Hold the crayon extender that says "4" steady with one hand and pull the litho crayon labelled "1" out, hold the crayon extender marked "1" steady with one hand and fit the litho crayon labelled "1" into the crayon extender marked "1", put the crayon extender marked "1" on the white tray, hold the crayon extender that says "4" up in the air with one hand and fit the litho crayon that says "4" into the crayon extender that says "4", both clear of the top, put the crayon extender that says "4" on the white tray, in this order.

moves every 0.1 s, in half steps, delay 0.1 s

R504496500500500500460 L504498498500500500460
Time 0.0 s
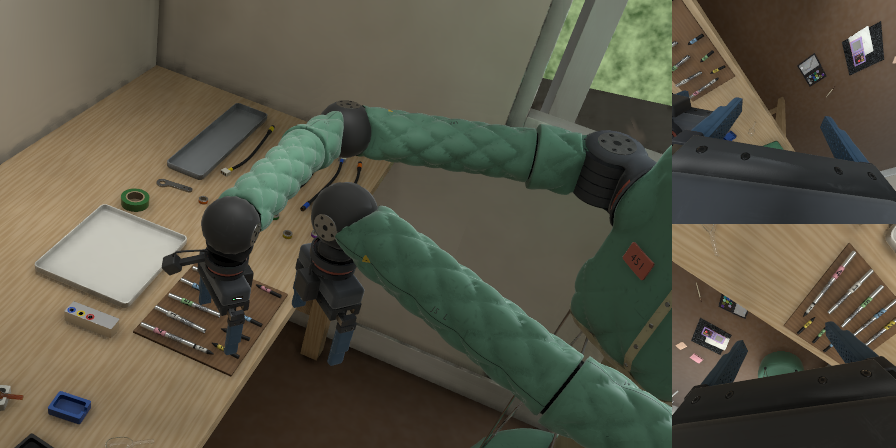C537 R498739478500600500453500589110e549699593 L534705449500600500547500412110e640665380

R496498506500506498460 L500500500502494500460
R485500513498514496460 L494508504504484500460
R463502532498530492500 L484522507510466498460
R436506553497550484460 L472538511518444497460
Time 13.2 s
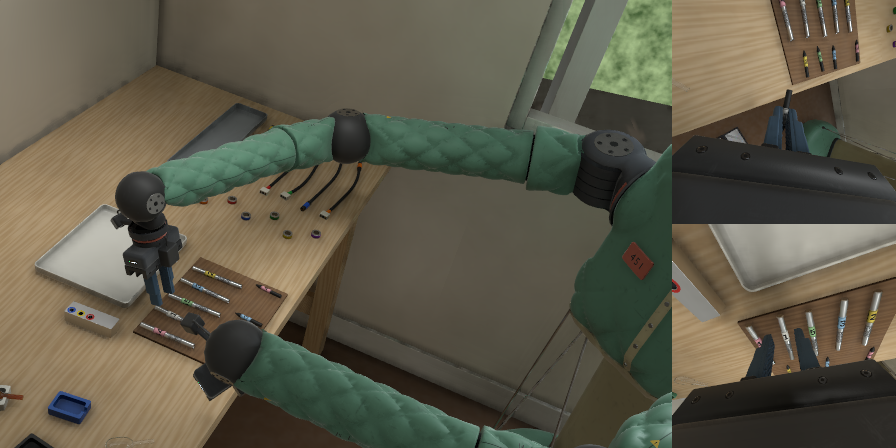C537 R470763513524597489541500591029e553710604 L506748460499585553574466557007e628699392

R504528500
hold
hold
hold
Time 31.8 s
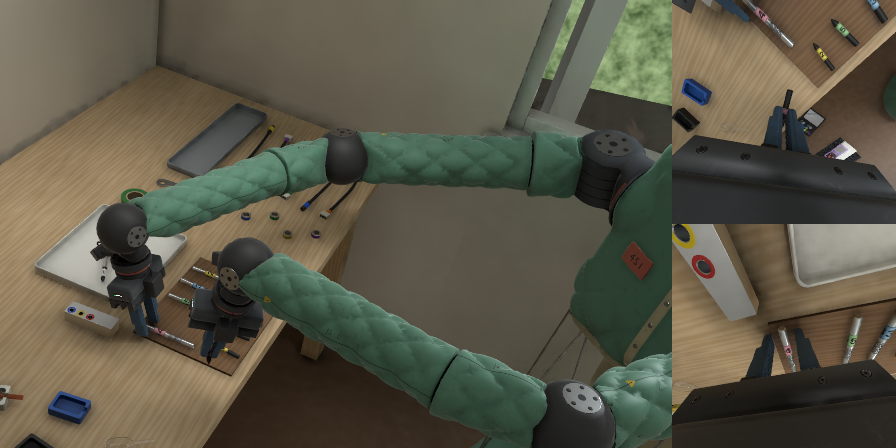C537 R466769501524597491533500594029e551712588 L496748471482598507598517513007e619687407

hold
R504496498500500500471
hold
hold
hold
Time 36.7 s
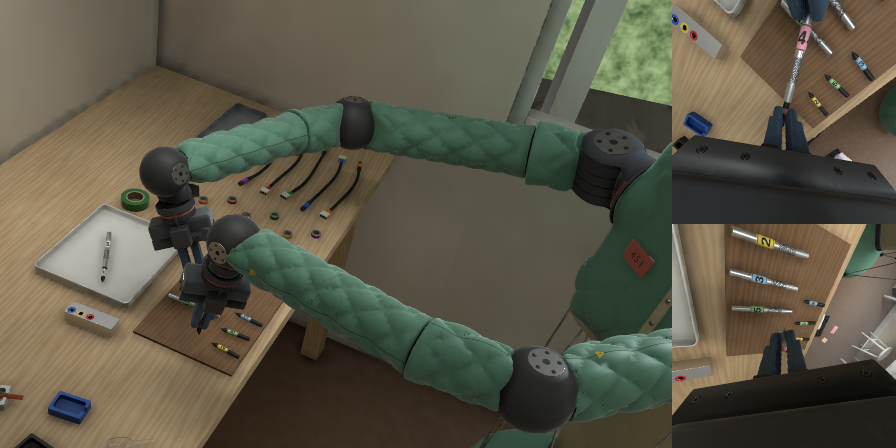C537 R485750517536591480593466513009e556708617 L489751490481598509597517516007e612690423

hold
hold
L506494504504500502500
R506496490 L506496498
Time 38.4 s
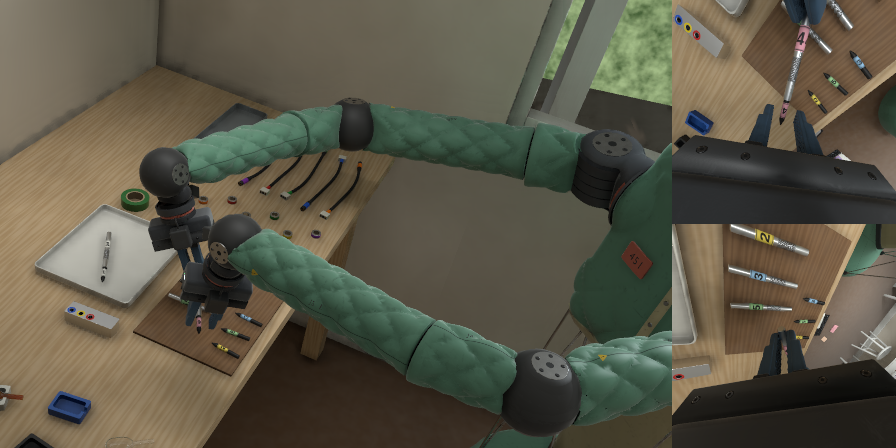C537 R485750516536591479593466513009e556709617 L490748488481598510597518516030e613689421

R481500527500504508500 L519426419e516470463
R458506558499508514500 L515438421
R434510587497510520500e509498526 L510456442
R419514609497512524500e513496535 L507476470
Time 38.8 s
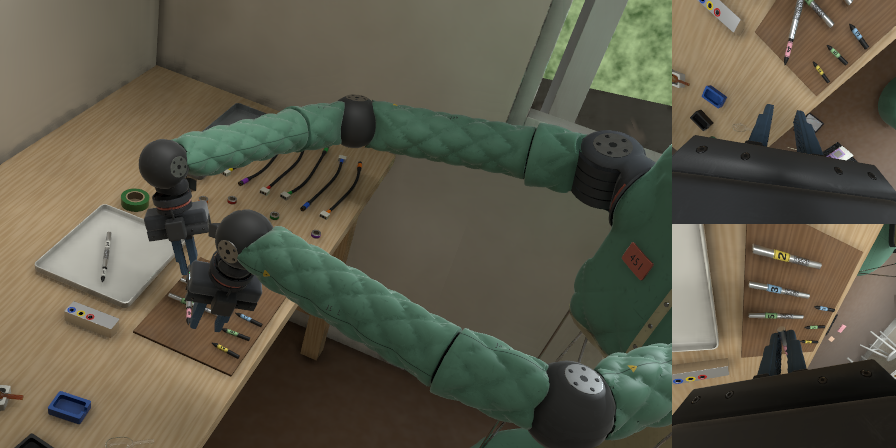C537 R479751525529593478596472509009e557709621 L493735473480597511597518516030e617682410

R417514611497512526500e511498530
R419516607497512526500e509502524
R420514605497512526500
R428516593497512524500
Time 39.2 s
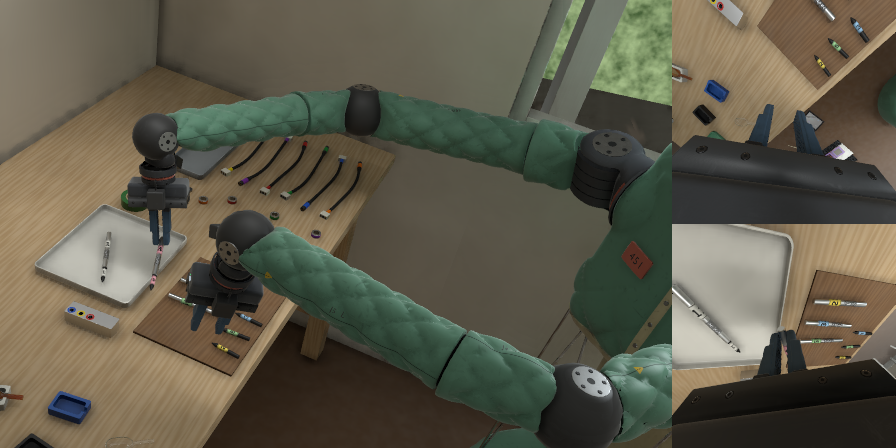C537 R461755547511596474599489502009e561707631 L493734471480598510597518516030e619681408

R441522578497510520500 L504496498
R464530547497506512500
R487538519 L502498498
R500542500
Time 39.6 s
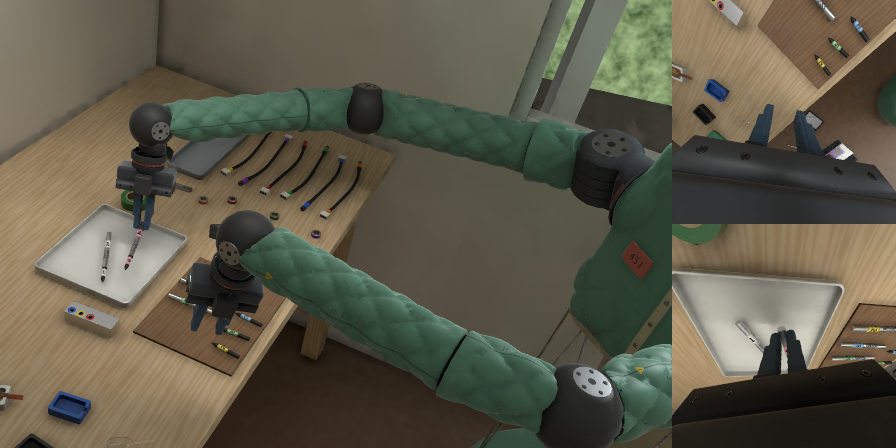C537 R450761561499596471600500496009e564709636 L493733471480598510597518516030e619680408

R502540498
R504528498
R504516500
L504494500
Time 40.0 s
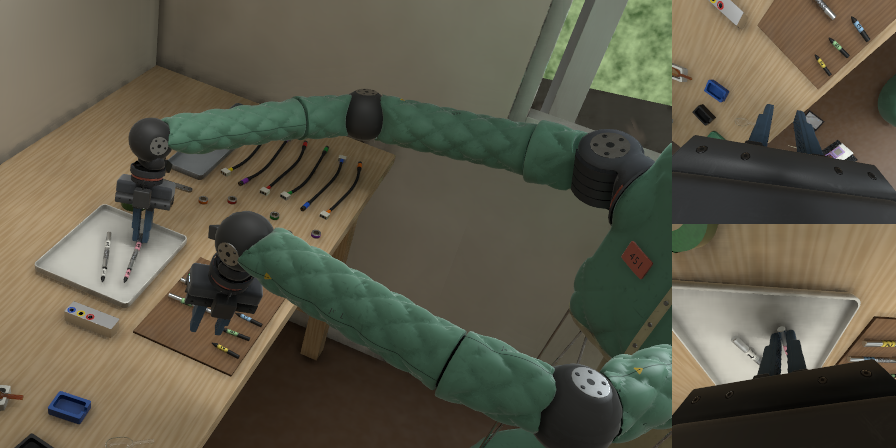C537 R450769561499596471600500496009e564712636 L493734471480598511597518516030e619681408

hold
hold
hold
R502496500500500500520
hold
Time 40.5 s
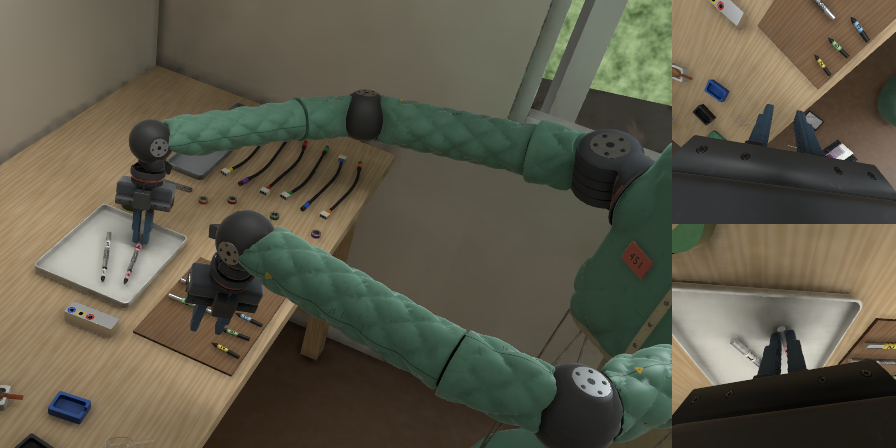C537 R450770561499596471600500496009e564713636 L493733471480598510597518516030e619681408

hold
hold
R504494498
R504486498
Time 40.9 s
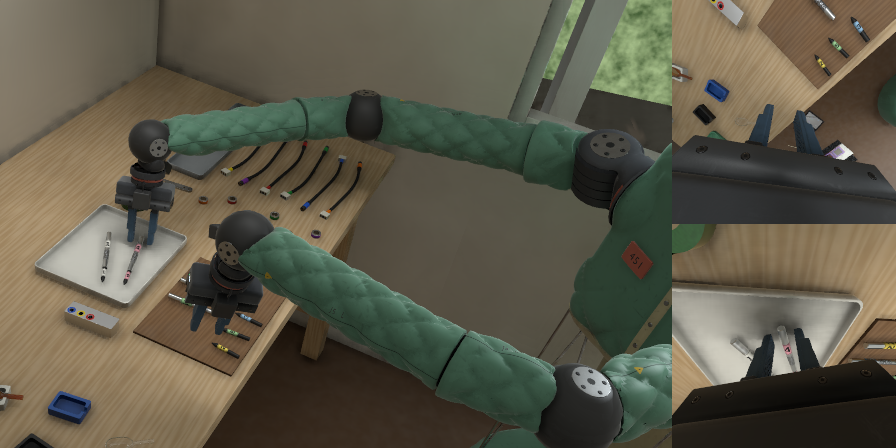C537 R450770561499596471600500496029e564713636 L493733471480598510597518516030e619681408

R502472500e489492480
R502444500
R506418498
R520402495
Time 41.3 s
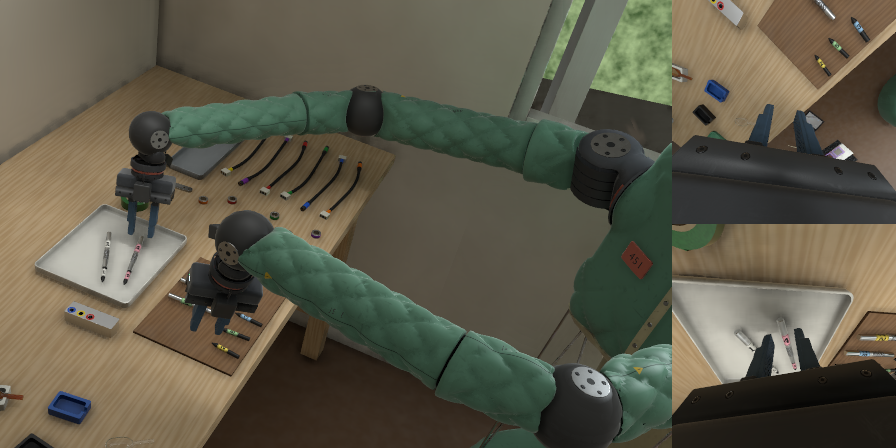C537 R450763561499596471600500496029e564710636 L493734471481598510597518516030e619681408

R538404496
R558406494
R570414491e515474531
R560438491500500500500e509480520
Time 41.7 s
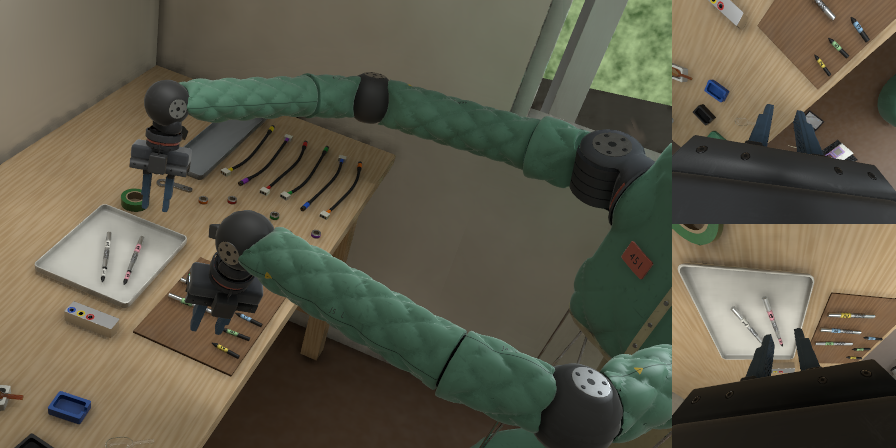C537 R459744560499596471600500496029e566704642 L493733471480598511597518516030e619681408

R536462494e502498502
R516484497e494504490
Re491506484
hold
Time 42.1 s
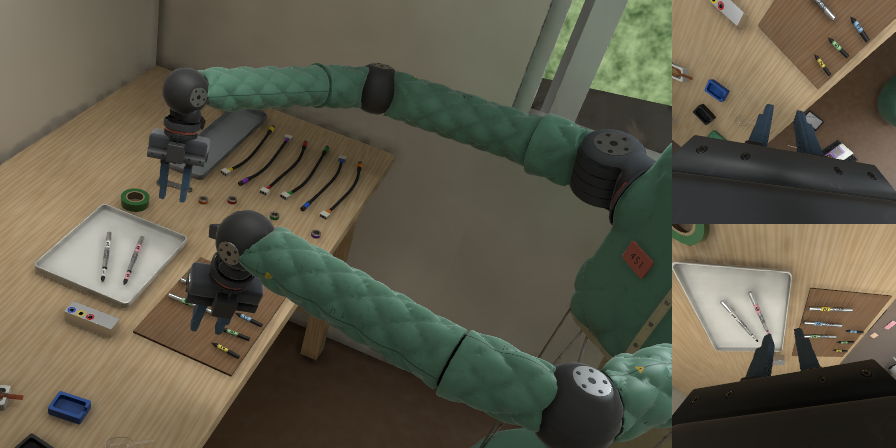C537 R465737559499596471600500496029e569701648 L493734471480598511597518516030e619681408

L504494498
hold
L504496498
hold
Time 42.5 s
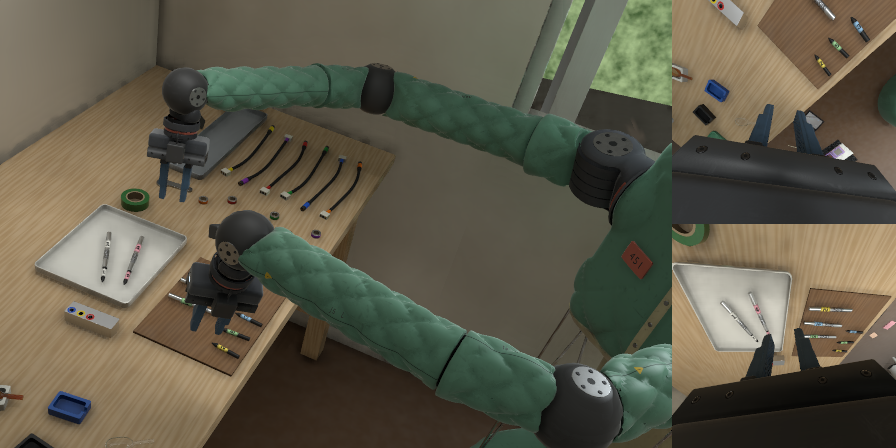C537 R465737559499596471600500496029e569701648 L493733471480598510597518516030e619681408

hold
hold
R504496500
hold
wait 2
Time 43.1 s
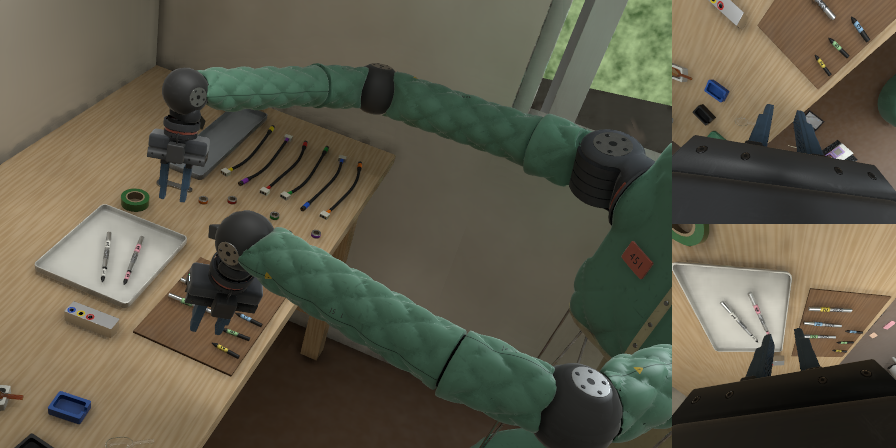C537 R465737559499596471600500496029e569701648 L493734471480598510597518516030e619681408

hold
hold
hold
hold
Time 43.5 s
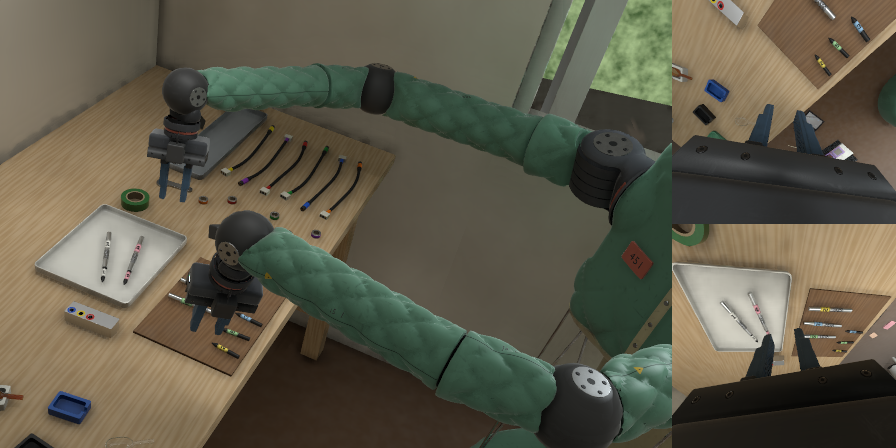C537 R465737559499596471600500496029e569701648 L493734471480598510597518516030e619681408

done
